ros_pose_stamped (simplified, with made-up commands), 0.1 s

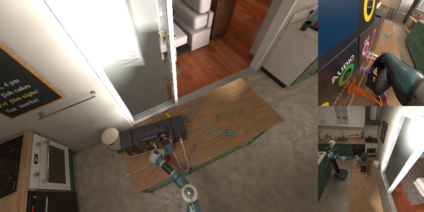R 777 -80 982, 43 6 -90, 16 -99 1, 1, tips 18 34 107, 19 55 109, 6 45 63, -10 43 56, -22 42 51. Base. Camera 400 -139 2213, 54 4 -84, -14 -98 -14
pose: {position: {x: 0.7770, y: -0.0804, z: 0.9818}, orientation: {x: -0.972, y: -0.080, z: -0.220, w: 0.013}}
gripper: {position: 0.0012}
thumb: {thumb_x: 0.0176, thumb_y: 0.0342, thumb_z: 0.1065}
index: {index_x: 0.0185, index_y: 0.0554, index_z: 0.1086}
middle: {middle_x: 0.0063, middle_y: 0.0454, middle_z: 0.0625}
ring: {ring_x: -0.0104, ring_y: 0.0434, ring_z: 0.0559}
little: {little_x: -0.0220, little_y: 0.0416, little_z: 0.0510}
base: {forward: 0.0000, left: 0.0000, turn_left: 0.000}

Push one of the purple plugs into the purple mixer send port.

pose: {position: {x: 0.7805, y: -0.0802, z: 0.9842}, orientation: {x: -0.971, y: -0.079, z: -0.226, w: 0.014}}
gripper: {position: 0.0001}
thumb: {thumb_x: 0.0190, thumb_y: 0.0415, thumb_z: 0.1027}
index: {index_x: 0.0198, index_y: 0.0480, index_z: 0.1048}
middle: {middle_x: 0.0063, middle_y: 0.0455, middle_z: 0.0625}
ring: {ring_x: -0.0105, ring_y: 0.0437, ring_z: 0.0558}
little: {little_x: -0.0213, little_y: 0.0408, little_z: 0.0518}
base: {forward: 0.0001, left: -0.0001, turn_left: 0.000}
